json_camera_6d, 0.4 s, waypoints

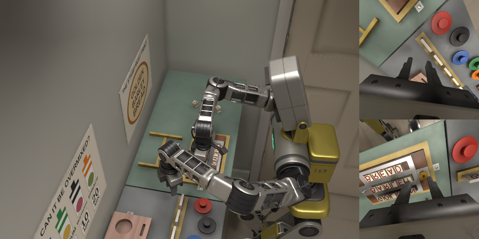R 92 181 1647, 2 70 71, -28 69 -67, 43. L -30 253 1515, 2 70 72, 41 65 -64, 35. Base. Camera 1382, -2 -70 -71
{"right": {"position": [0.092, 0.181, 1.647], "rotation": [0.958, 0.190, -0.213, -0.285, 0.689, -0.666], "gripper": 0.043}, "left": {"position": [-0.030, 0.253, 1.515], "rotation": [0.914, -0.302, 0.272, 0.406, 0.649, -0.644], "gripper": 0.035}, "base": [0.000, 0.000, 0.000]}

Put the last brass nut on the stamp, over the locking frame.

{"right": {"position": [0.105, 0.077, 1.747], "rotation": [0.962, 0.182, -0.203, -0.272, 0.690, -0.671], "gripper": 0.043}, "left": {"position": [-0.030, 0.253, 1.515], "rotation": [0.914, -0.301, 0.273, 0.406, 0.648, -0.644], "gripper": 0.035}, "base": [0.000, 0.000, -0.001]}
